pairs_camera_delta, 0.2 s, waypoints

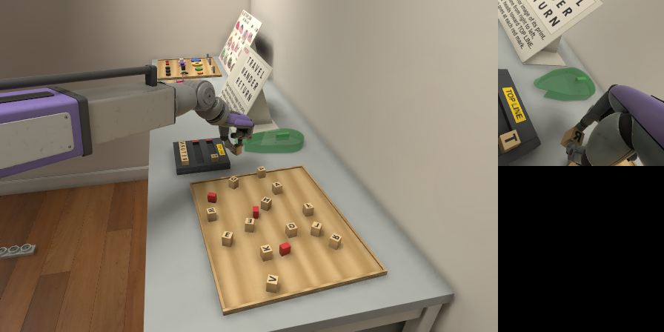R -35 -58 985, 7 80 60, 72 -46 52, 1, tips 15 32 122, 16 63 122, 7 33 72, -8 29 67, -17 31 59. Base. Camera 1385, 1 -85 -53

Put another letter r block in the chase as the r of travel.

position x=-36 y=-13 z=+23 rotation rx=+1.2 ry=+13.4 rz=+6.0 grip=-1 thumb thumb_x=+1 thumb_y=+7 thumb_z=-2 index index_x=+1 index_y=-6 index_z=-1 middle middle_x=+0 middle_y=+0 middle_z=+1 ring ring_x=+0 ring_y=+0 ring_z=-1 little little_x=+0 little_y=+0 little_z=+1 | base forward=+0 left=+0 turn_left=+0.0
